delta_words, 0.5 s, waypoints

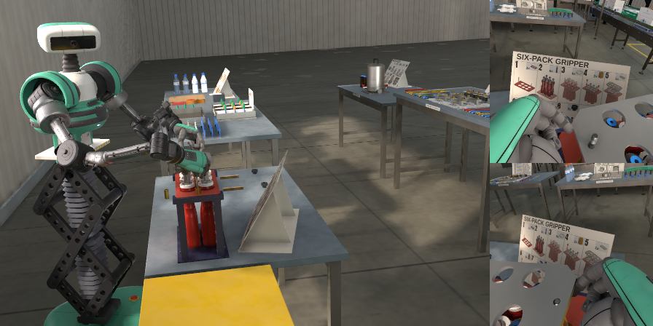R -191 480 1584, -10 72 68, 99 0 14, 32, tips 14 14 125, 15 79 125, 7 43 74, -10 40 67, -21 39 60. L -229 483 1857, 9 72 -69, -99 0 -14, 32, tips 14 -14 124, 14 -80 125, 6 -43 74, -10 -40 66, -21 -39 60. Base. Camera 799, -2 28 96, 100 5 0

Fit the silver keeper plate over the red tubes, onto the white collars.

R up 15 away 1 tipaway 0 close 1t504500499i502500501m499499501r500500499l499501499 L left 1 up 15 tipaway 0 close 1t501500500i501500500m500500500r500501500l500500500 B500500500
